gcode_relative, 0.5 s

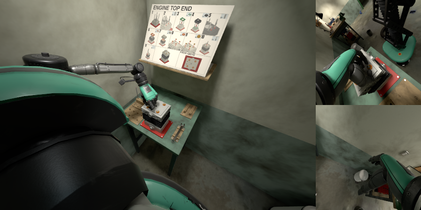R 378 -439 493, 0 0 -100, 100 0 0, 96, tips 15 -12 123, 21 106 124, 4 106 125, -13 107 122, -28 104 102. L 342 395 184, 0 0 -100, 14 99 0, 10, tips 18 -29 107, 17 -65 108, 6 -44 74, -10 -39 65, -22 -39 59. Base. Head 43 45. Camera 64 56 641, 51 48 -71, 68 -73 -1

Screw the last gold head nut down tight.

T2 G91 G1 X-0.6 Y2.4 Z0.4 A0.1 B-0.1 C44.1 S7.1
T2 M100 (thumb) 0.1 -3.1 0.0
T2 M100 (index) 0.1 2.6 0.2
T2 M100 (ring) 0.2 -0.7 1.7
